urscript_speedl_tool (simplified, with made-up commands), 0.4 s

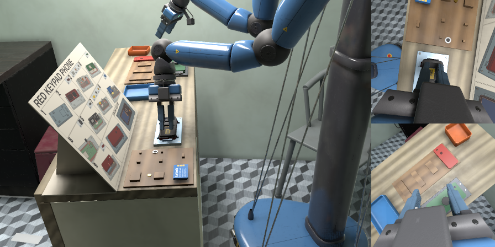R -120 422 1497, -49 82 29, 51 0 86, 60. L -93 546 928, -2 89 -45, -100 0 5, 17. Base. Camera 592, -3 50 86, 100 6 0

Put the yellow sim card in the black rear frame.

right: speedl(in_tool([0.000, 0.000, 0.000, 0.00, 0.00, 0.00]), a=5)
right: rq_move(93)
left: speedl(in_tool([-0.010, 0.001, -0.006, 0.00, 0.00, 0.00]), a=5)
left: rq_move(254)
set_base([0.000, 0.000, 0.000])
